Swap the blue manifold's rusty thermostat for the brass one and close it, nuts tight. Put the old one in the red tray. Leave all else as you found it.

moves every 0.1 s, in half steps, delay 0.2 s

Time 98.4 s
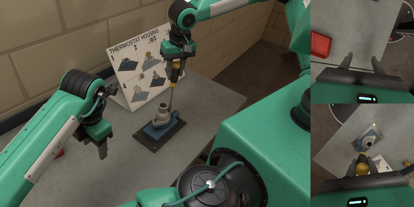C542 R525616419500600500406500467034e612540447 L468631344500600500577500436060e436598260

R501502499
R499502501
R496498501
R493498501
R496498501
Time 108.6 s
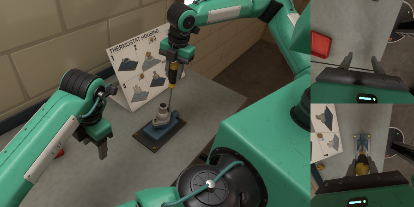C542 R524618419500600500594500466034e609564459 L468631344500600500577500436060e436597260

R503498500501388499500
R503498500501388499500e493528507
R504498499500390500500
R506500500500390500500e494524506
R504500499500388500500
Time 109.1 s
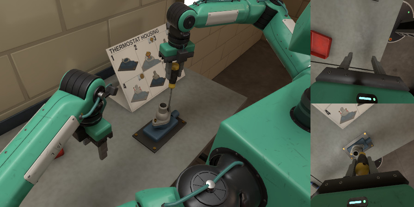C542 R524618419500600500579500562034e607572461 L468631344500600500577500436060e436597260

R503498500501388499500e493522504
R503498500501396499500
R503498500500434500500
R503498500500474500500
hold
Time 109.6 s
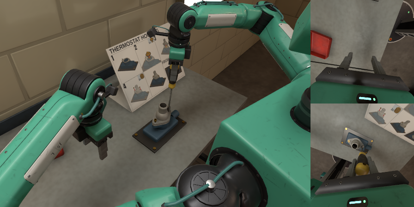C542 R524618419500600500494500600034e606577462 L468631344500600500577500436060e436597260

R504498499
R504500499500500500519
hold
hold
R503498500
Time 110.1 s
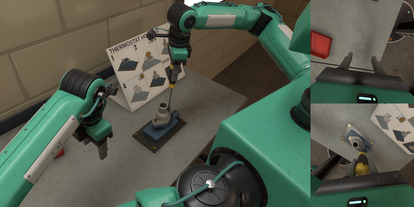C542 R524618419500600500489500599046e606578462 L468631344500600500577500436060e436597260

R503498500500508500500
R503498500500546500500e500488497
R504498499500588500500
R504498499500610500500e507474496
R503498500501612501500
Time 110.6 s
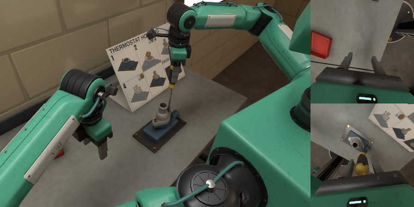C542 R524618420500600500512500599053e607576462 L468631344500600500577500436060e436597260

R503498500501614501500
R503498500500612500500e504474493
R503498500500612500500
R501496499500614500500e504472493
R503498497499612501500
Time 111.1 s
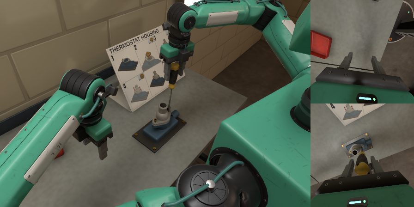C542 R524618420500600500591500541053e608568460 L468631344500600500577500436060e436597260

R503498500500614503500e506472491
R504500501500614500500
R503498500500612500500e503470489
R503498500500612500500
R504496499500612500500e503466486
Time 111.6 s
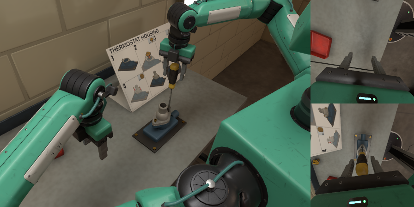C542 R524618420500600500581500442053e609561458 L468631344500600500577500436060e436597260

R504498499499612501500
R504498499499612501500e503466483
R503498500500612500500
R503498500500612500500e500464480
R503498500500614500500
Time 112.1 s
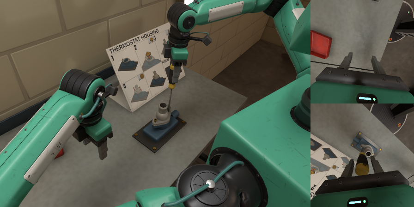C542 R524618420500600500492500400053e611552454 L468631344500600500577500436060e436597260

R503498500500614500500e500464477
R503498500500614503500
R503498500500612503500e501460473
R504498499500612500500
R504496499500612500500
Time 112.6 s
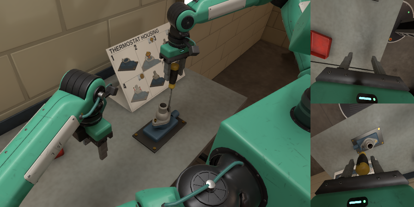C542 R524618420500600500410500457053e611542447 L468631344500600500577500436060e436597260

R503498500500614500500e494460466
R503498500499614501500
R501498499500614503500e491456458
R503498500501606501500
R504496499500566500500
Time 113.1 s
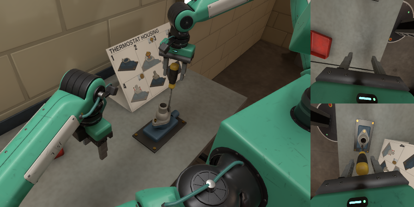C542 R524618420500600500417500556053e610530438 L468631344500600500577500436060e436597260

hold
hold
R503500503500500500460
R503500500500500500460
R503498497500500500462
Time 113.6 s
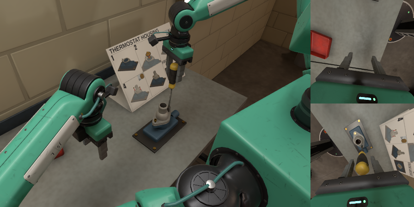C542 R524618420500600500446500584049e610527435 L468631344500600500577500436060e436597260

R503498497
R504498499500492500500
R504498499500452500500e501518518
R503500500500412500500
R503500500500392500500e504546544
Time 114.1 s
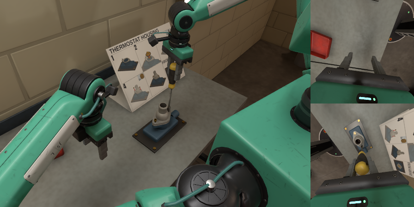C542 R524618420500600501441500581033e610528436 L468631344500600500577500436060e436597260

R503500500499388499500
R504500499499386499500e500546540
R504500499499386499500
R504500499499386499500e499544533
R504500499499388499500
